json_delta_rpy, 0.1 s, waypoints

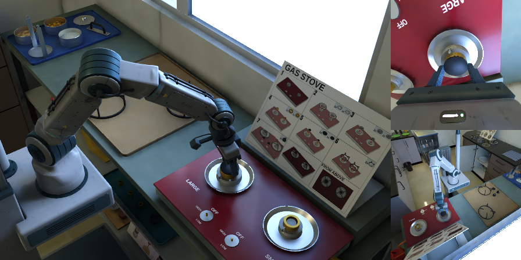R 485 -325 122, 20 -5 -98, 28 96 1, 58. Base. Camera -189 -1023 1114, 46 60 -66, 79 -61 0

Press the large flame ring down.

{"arm": {"position": {"x": 0.0, "y": 0.0, "z": -1.1}, "rotation": {"roll": -0.1, "pitch": 0.0, "yaw": 0.0}, "grip": 0.65}, "base": {"forward": -0.1, "left": 0.0, "turn_left": 0.0}}
